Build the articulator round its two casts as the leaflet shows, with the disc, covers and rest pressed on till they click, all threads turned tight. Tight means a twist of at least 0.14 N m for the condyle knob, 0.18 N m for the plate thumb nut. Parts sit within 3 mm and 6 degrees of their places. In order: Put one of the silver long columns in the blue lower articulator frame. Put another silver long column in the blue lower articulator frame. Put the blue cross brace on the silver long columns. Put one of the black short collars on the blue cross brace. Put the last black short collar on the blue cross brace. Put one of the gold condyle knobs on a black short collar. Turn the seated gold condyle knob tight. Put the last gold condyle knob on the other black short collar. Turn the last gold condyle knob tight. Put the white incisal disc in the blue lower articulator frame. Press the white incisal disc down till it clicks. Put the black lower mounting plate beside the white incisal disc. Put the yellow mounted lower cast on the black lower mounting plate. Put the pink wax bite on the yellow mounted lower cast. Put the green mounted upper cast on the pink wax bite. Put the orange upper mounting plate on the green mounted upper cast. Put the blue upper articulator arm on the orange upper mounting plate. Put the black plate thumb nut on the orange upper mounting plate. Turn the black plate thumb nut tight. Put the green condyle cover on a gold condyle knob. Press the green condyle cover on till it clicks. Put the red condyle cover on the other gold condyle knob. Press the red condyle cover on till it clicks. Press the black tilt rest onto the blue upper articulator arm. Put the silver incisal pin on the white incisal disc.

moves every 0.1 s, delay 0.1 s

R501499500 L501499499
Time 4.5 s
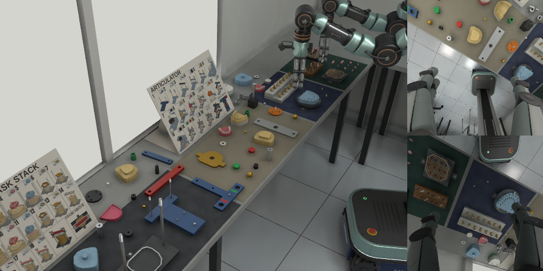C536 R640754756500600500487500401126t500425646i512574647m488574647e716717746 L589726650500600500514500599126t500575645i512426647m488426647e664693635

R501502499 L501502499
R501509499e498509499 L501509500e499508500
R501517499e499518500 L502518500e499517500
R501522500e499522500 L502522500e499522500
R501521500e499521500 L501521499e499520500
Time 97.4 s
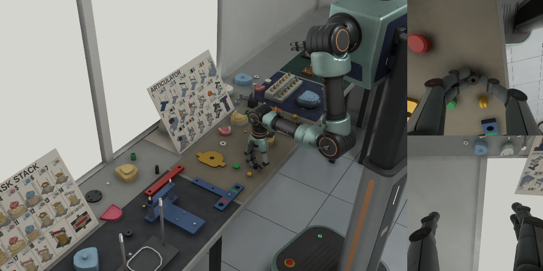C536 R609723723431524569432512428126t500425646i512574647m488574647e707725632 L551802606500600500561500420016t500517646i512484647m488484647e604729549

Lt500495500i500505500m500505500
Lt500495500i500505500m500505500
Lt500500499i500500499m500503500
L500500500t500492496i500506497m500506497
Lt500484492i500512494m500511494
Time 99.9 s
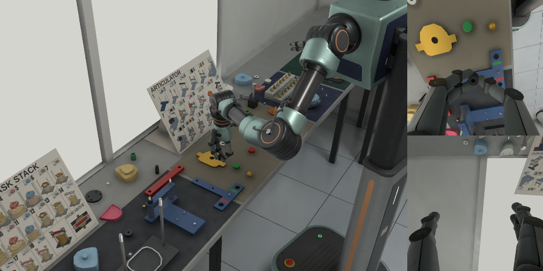C536 R609723723431524569432512428126t500425646i512574647m488574647e707725632 L510772583500600500562500422006t500512644i512488646m488489646e547697515

L456484473
L456484474t500482491i500516492
L456486474
L458489474
L459492475500499501500
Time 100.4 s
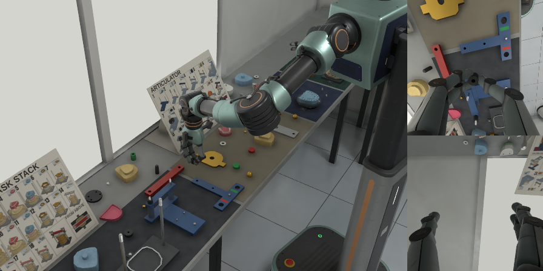C536 R609723723431525569432512428126t500425646i512574647m488574647e707725632 L486765569500600500562500422006t500512644i512489646m488489646e534676513

L465498478
L473505483
L480510487499500500500
L489513492
L495514496
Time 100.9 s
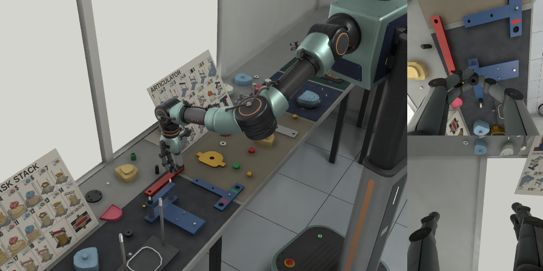C536 R609723723431525569432512428126t500425646i512574647m488574647e707725632 L471768561501600500563500422006t500512644i512489646m488489646e535687519

L499510499
L501504500
hold
hold
L501499500
hold
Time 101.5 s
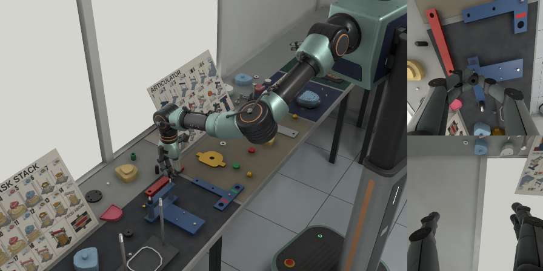C536 R609723723431525569432512428126t500425646i512574647m488574647e707725632 L471772560500600500563499422006t500512644i512489646m488489646e536691521

hold
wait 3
L503498501
hold
L502498500
hold
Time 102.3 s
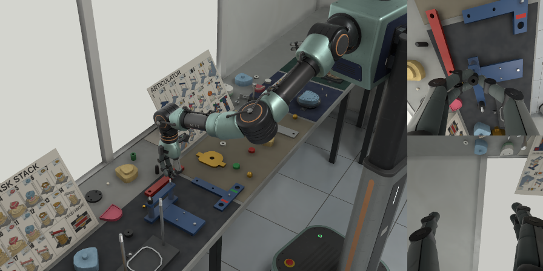C536 R609723723431525569432512428126t500425646i512574647m488574647e707725632 L471771560500600500563500422006t500512644i512489646m488489646e536691520

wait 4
L501499500501500501500
L501501499502500501500
L501503499502500502500
L500503499502499502500
L500503499502499502500
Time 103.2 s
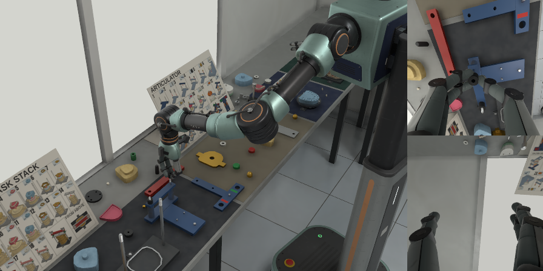C536 R609723723431525569432512428126t500425646i512574647m488574647e707725632 L471773560498600502563503422006t500512644i512489646m488489646e536690519

L501503499
L501503500
L501503501
L501503501
L502504500
